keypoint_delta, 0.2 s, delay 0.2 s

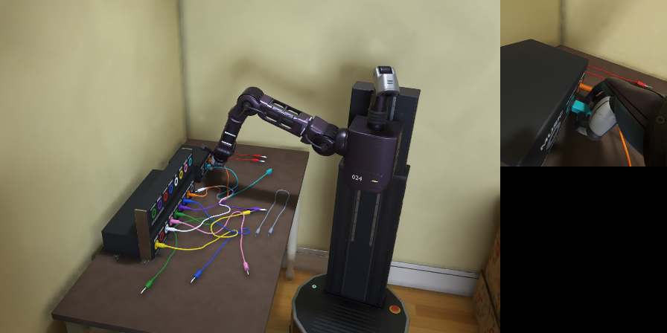R -160 1021 1835, -44 89 11, 25 0 97, 5, tips 14 27 91, 15 51 93, 5 38 53, -9 36 47, -18 35 43. Base. Camera 1054, 1 48 88, 100 -1 0

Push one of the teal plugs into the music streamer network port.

R487499499502501510501501500t505525482i506473478m500500500r500500500l500500500 B500500500
